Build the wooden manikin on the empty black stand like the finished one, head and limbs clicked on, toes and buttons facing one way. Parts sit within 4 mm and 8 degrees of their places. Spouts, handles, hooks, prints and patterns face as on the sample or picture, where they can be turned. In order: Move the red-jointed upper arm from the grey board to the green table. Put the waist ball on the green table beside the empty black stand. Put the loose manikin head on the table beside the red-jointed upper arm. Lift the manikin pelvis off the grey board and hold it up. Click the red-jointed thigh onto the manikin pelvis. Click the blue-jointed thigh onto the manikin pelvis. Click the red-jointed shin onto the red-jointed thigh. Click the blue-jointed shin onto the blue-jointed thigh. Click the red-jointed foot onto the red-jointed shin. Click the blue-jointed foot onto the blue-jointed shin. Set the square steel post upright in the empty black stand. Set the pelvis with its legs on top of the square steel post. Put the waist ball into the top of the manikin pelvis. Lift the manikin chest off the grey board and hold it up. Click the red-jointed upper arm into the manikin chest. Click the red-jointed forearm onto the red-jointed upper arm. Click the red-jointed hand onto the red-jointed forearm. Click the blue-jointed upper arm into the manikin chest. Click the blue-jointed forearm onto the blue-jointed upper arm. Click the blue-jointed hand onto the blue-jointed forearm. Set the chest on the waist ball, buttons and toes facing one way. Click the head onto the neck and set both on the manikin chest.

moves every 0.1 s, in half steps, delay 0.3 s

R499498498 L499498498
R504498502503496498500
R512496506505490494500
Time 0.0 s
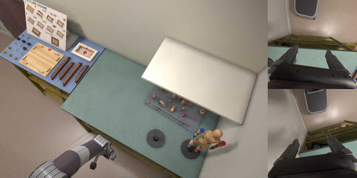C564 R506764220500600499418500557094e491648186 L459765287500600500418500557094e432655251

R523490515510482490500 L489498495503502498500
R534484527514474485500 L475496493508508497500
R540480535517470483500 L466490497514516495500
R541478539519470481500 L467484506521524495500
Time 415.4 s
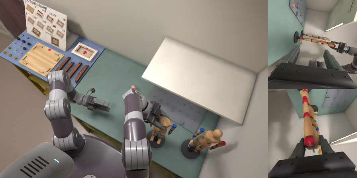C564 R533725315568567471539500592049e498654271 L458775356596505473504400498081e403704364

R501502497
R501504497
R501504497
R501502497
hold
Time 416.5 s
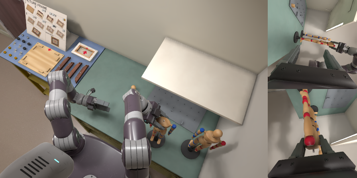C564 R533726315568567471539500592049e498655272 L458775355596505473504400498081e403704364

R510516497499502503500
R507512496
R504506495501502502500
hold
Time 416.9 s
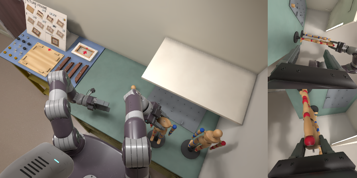C564 R534728315567567470540501591049e498655273 L457775355596505473504400498081e403704364

hold
hold
R503506498501500502519
hold
R502504496
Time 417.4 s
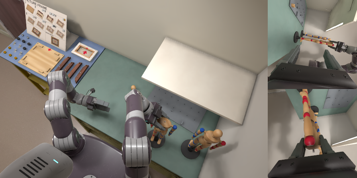C564 R535729315567568469541501591049e498655273 L457775355596505473504400498081e403704364

hold
R496496498 L497496499
R485484502 L488488511502502503500
R471466510 L478482526503502510500
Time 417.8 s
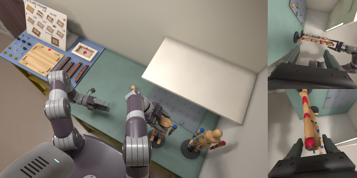C564 R535730315566568469541501591068e498655273 L458775356596505473505400498081e403704364

R462444517498496497500 L482484545506502519500
R462428522495494491500 L497490559511500531500
R492424518494488481500 L514498561513500539500
R529430514491484473500 L524508558514498540500
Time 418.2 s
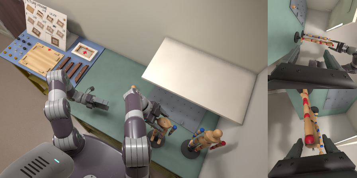C564 R531725317566568470541501591068e497655273 L455773359596510473509400496081e402699362

R550432511490482467500 L531516554516494539500
R554434510489482465500 L533518550516492537500
R550432511488482463500 L535520549516490537500
R547430510488482463500 L536520551518490536500
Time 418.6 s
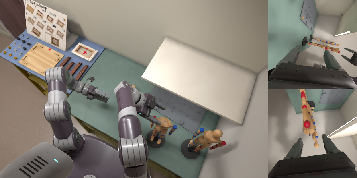C564 R530712321576559473534500594068e495654273 L457773371591533474532406489081e407690360

R545428511490484462500 L537518548518488536500
R544426512489486460500 L539518547520486535500
R538426510487486461500 L539518544522484534500
R534424511485486462500 L538516543522484534500
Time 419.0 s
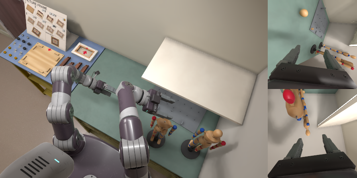C564 R540698324591536479522501598068e496654272 L464777382580558485555419482081e417684357

R529426511485488462500 L538514538521482532500
R525426511487490461500 L536514535522482531500
R520426511487490461500 L534512531522482531500
R515426510484490461500 L534510527524480530500
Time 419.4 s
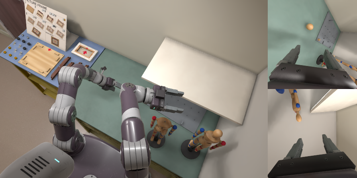C564 R548684327599510487512506599068e497653271 L472781392564577501575437479081e427680353

R510428510484492461500 L531510522523480528500
R504430511484492461500 L530510515525480527500
R500432512484494461500 L527510510525482527500
R494434510483494462500 L525510504527482526474
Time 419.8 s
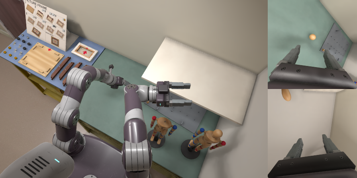C564 R552669330598483494508513599068e498653270 L480784399545587521589458482081e438678349

R491436512483494462500 L526510501528482525500
R488440511483496462500 L523514496530482524500
R484446512483496462500 L523524492531484522500
R479448512483496462500 L525536491532486519500
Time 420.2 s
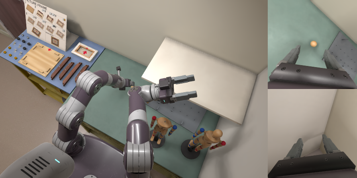C564 R552655333591458502508522597068e499652269 L485786402524588541597479489067e449679345

R476452514483496462500 L524556493527490515500
R473456513483498462500 L519568501520494511500
R471462514483498462500 L511560507
R469466513483498462500 L502538511
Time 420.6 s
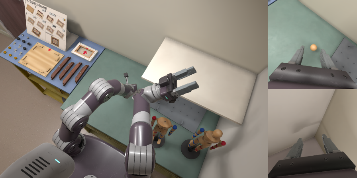C564 R549644336576436511512531594068e500652267 L491791401505579561600495498055e462687340

R464470514483498462500 L497516506502500499500
R461474513483500462500
R461480513483500462500
R461486513482500464500 L499500498
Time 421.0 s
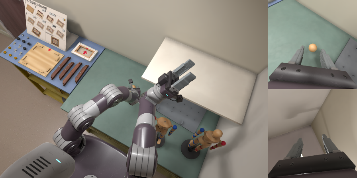C564 R544636340557421521520539590068e501652266 L494802403499574568600501501055e469700341

R461492513482500464500
R460496514482500464500
R461502513482500464500
R460508511481500463500
